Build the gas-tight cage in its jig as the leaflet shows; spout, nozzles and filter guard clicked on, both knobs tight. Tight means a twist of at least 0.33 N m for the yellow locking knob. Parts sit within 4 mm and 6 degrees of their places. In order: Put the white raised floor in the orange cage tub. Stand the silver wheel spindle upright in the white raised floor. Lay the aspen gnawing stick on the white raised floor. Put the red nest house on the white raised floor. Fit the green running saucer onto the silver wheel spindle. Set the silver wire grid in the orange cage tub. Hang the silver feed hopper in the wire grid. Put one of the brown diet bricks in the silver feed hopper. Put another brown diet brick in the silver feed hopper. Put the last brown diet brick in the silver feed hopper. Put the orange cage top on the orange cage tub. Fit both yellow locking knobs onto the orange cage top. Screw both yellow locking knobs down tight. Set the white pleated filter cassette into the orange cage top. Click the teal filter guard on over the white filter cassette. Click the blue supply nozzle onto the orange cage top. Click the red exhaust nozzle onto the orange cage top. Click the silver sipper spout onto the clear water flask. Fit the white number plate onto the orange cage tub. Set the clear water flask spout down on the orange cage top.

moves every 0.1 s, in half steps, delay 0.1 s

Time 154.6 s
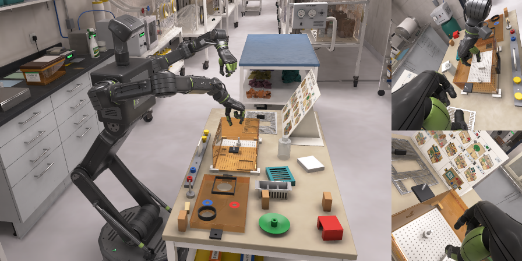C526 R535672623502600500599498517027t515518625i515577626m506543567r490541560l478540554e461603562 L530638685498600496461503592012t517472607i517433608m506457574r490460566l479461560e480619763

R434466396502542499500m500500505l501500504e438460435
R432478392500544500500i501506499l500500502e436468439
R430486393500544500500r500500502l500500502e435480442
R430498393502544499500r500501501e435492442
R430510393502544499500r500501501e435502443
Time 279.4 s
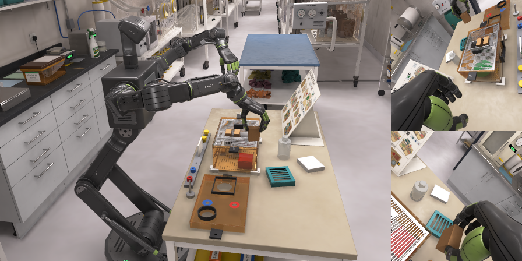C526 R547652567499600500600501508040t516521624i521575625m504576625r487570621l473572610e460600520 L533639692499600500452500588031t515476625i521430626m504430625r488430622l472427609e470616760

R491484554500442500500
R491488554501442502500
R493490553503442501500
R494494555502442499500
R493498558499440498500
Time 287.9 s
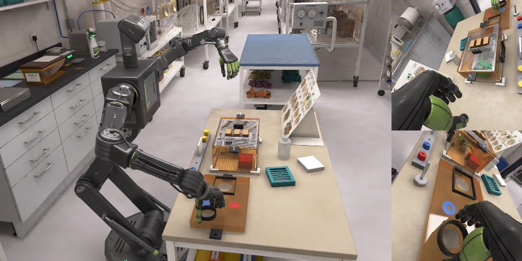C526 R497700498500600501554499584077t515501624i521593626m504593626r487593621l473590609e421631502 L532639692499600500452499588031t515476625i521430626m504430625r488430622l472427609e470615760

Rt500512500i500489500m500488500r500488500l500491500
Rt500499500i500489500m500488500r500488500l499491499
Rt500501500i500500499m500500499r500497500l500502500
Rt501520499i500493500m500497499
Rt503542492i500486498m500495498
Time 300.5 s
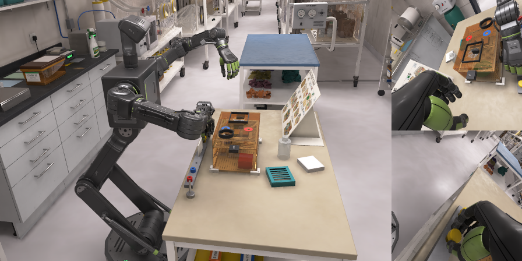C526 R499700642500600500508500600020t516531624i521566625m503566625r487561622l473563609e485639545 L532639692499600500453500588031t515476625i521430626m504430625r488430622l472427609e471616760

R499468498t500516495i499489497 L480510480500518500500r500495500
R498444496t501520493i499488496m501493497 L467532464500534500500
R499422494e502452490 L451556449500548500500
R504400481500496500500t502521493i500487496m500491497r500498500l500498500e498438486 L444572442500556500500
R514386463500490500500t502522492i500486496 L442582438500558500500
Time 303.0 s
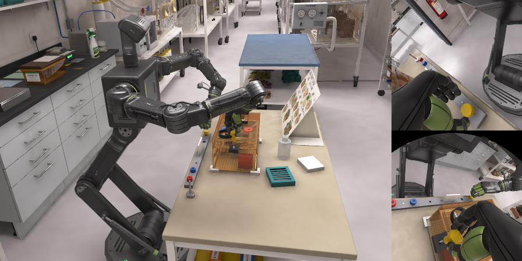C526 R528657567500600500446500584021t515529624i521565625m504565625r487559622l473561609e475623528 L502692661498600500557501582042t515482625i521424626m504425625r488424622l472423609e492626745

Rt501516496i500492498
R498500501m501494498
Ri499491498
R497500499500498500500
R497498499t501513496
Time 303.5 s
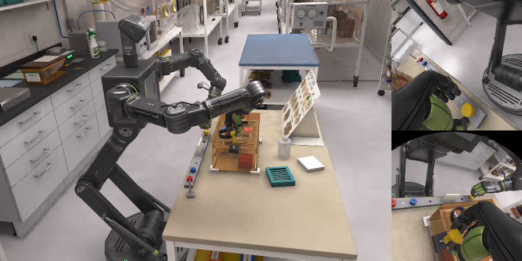C526 R528658567500600500446500584021t515530624i521565626m504565626r487559622l473561609e475623529 L502692661498600500557501582042t515482625i521424626m504425625r488424622l472423609e492626745

Rt500512497i499492498m500494498
Rt500510497i500493498 L497510499501500497500
Rt500509498i500494498m500495498 L497530499
L498540501
L498536501
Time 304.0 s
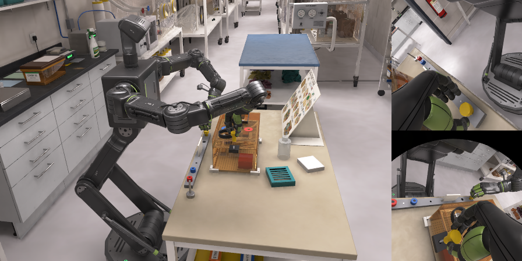C526 R528658567500600500445500584021t515529624i521565625m504565626r487559622l473561609e475623529 L502695661499600501557500582042t515482625i521424626m504425625r488424622l472423609e493628745

Rt501511497 L498524501
Rt501512497 L497510499
Rt501513496i499494498
Ri499493498
Rt501514496m500495498 Lt500488500i500512500m500512500r500512500l501512500
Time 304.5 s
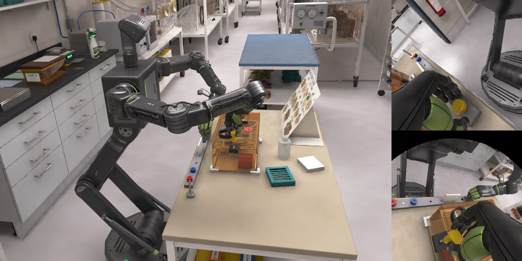C526 R528658567500600500445500584021t515529624i521565625m504565625r487559622l473561609e475623529 L502701661499600501557500582042t515482625i521424626m504425625r488424622l472423609e493630744

Rt501515496i500491498m500494498 L498498501t500490499i499505499m501502500r500507500l501506500
Rt501517495i500490497m500493498 Lt500495500i500505500m500503500r500504500l500503500
Lt500496500i500505500m500505500r500504500l500504500
Ri499490497 Lt501492498i500507499m500505499
Rt501516496 Lt502478493i499513496m500507498
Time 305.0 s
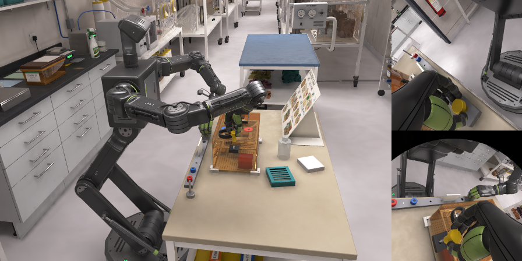C526 R528658567500600500445500584020t515530624i522565625m503565626r487559622l473561609e475623529 L502701661499600501557500582025t515473624i521433626m504433625r488433622l472431610e493630744

Lt500496499i500504499m500501500r500506500l500506500
Rt501514496i499491498m501494498 Lt501487497i499510498m500505499
Rt500513496i499492498 Lt502476491i499517495m501509497
Rt500511497i500493498m501495498 Lt503468487i499519493m501510496
Rt500510497i500494498m501496498 Lt503472489i499517494m501508497
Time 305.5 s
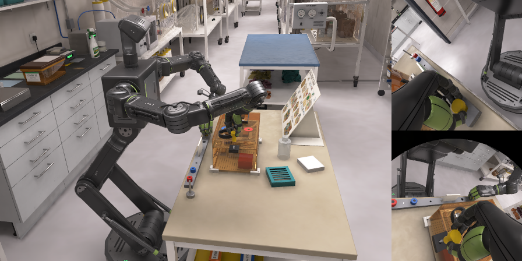C526 R528658567500600500445500584020t515529624i521565625m504565626r487559622l473561609e475623529 L502701661499600501557500582020t515470624i521435626m503434625r488440622l472438610e493630744

Rt500509498 Lt502476491i499516495m501509497r500501500l500501500
Lt502479493i499514496m501508497
Rt500513496i499493498m500495498 Lt502483495i499512497m500507498
Rt501515496i499492498 Lt501486496i499511497m500506498
Rt501516495m500494498 Lt501489497i499509497m500505498
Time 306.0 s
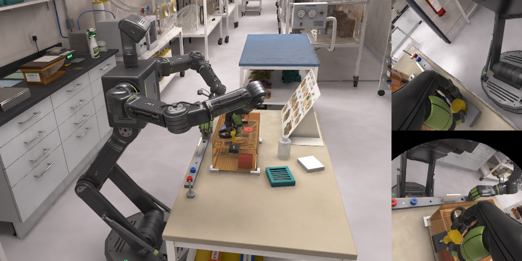C526 R528658567500600500445500584021t515528624i521565625m504565625r487559622l473561609e475623529 L502701661499600501557500582020t515469624i521435626m504434625r488441622l472439610e493630744

Rt501516495i500491497 Lt501492498i500507498m501504499
Lt501493498i500506498m501503499
Lm501504499
Lt501491498
Rt501517495i499490498m500493498e497478499 Lt501488497i499507498
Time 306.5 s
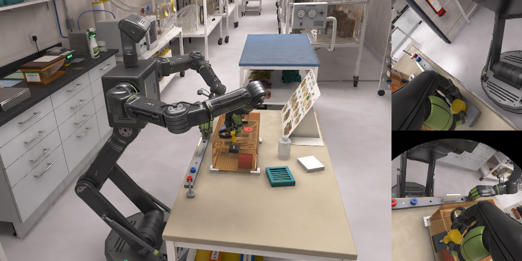C526 R528658567500600500445500584020t515529624i522565625m504565625r487559622l473561609e475623529 L502701661499600501557500582021t515471624i521436626m504434625r488441622l472439610e493630744

Rt501518495e495468498 Lt501487496i499508498m500504498
Ri499490497e496468500
Rt501516496e496476502 Lm500505498
Rt501513496i499491497m501494498 Lt501486496i500509497
Rt500511497i499493498m501495498 Lt501484496i500510497m500506498
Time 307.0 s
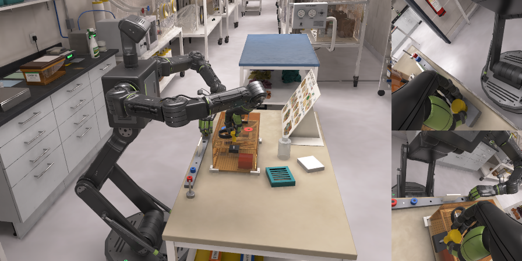C526 R528658567500600500445500584020t515530624i521565625m503565626r487559622l473561609e474616528 L502701661499600501557500582021t515470624i521435626m504434625r488441622l472439610e493630744

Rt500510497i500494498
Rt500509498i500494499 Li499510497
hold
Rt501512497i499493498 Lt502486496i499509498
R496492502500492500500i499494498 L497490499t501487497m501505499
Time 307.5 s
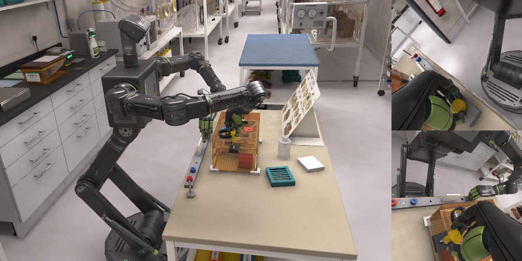C526 R528658567500600500445500584021t515528625i521565626m504565625r487559622l473561609e474616528 L502701661499600501557500582020t515470624i522436625m503434625r488441622l472439610e493630744

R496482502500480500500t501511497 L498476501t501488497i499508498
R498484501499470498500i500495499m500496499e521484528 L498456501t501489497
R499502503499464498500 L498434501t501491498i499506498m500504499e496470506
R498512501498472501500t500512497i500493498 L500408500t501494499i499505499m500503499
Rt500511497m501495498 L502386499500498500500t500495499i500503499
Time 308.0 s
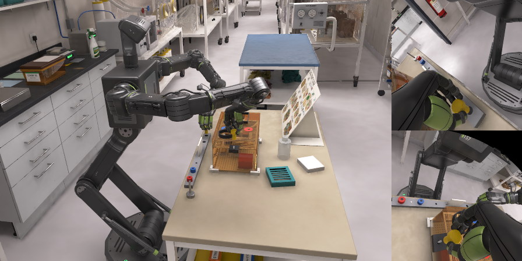C526 R528656567501600500430500571021t515529624i521565626m504565626r487559622l473561609e478614533 L502692661500600500557500582021t515471624i521436626m504434626r488441622l472439610e492627745

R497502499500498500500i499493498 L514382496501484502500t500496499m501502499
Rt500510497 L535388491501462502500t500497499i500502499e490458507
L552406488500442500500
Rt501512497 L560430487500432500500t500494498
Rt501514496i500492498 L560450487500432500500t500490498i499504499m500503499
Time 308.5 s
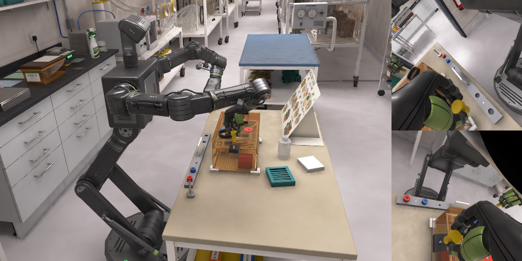C526 R528658567500600500426500567021t515529624i521565625m504565626r487559622l473561609e479614534 L511662659499600500528500596022t515472625i521436625m504434625r488441622l472439610e488615748

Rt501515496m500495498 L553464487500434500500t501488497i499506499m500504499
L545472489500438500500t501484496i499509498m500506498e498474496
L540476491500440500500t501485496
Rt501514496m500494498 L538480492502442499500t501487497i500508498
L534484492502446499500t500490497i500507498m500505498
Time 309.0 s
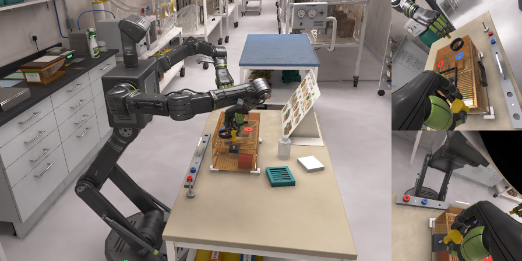C526 R528657567500600500426500567021t515529624i521565625m504565626r487559622l473561609e479614534 L524654657498600500474499597020t515470624i521436626m504434626r488441622l472439610e488610747

L532486492499446498500t500492498i500505499m500504499
L530486493499446498500t500494499i499504499
L528488494500446500500t500495499i499503499m501503499
L528490494500446500500t500496499e516468471
Rt501513497 L528490494502444499500t500497499i500502499m501502499
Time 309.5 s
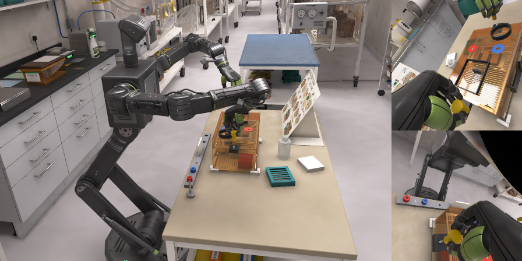C526 R528657567500600500426500567021t515529624i521565625m504565626r487559622l473561609e479614534 L533651655498600500431499572021t515471625i521436626m503434626r488441622l472439610e490605744

L526490495502442499500
L524494494500438500500t500495499
Rm501495498 L524494496500434500500t501490498i500504499m500504499
Rt500511497i499493498 L523496497500432500500t501486496i499506498m500505498
Rt500510497i499494498 L521496497502430499500i499507498e529468437
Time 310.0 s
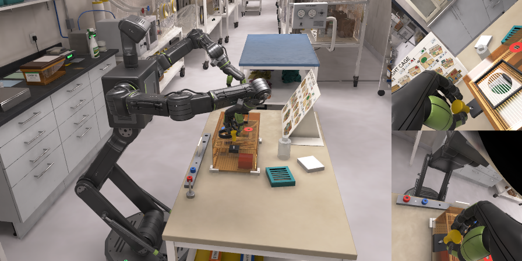C526 R528657567500600500426500567021t515529624i521565625m504565626r487559622l473561609e479614534 L542649654498600500402498518021t515471625i522436625m504434626r488441622l472439610e498595730

L519498498502426499500t501488497e527468429
Rt500510498m500496499 L516500497502424499500e527476429
Rt501513497i500493498m500495499 L511502500500426500500e527484427
Rt501516496i500491498 L509504500500426500500e524490430
Ri499492498m500494498 L506508504502426499500e522498431
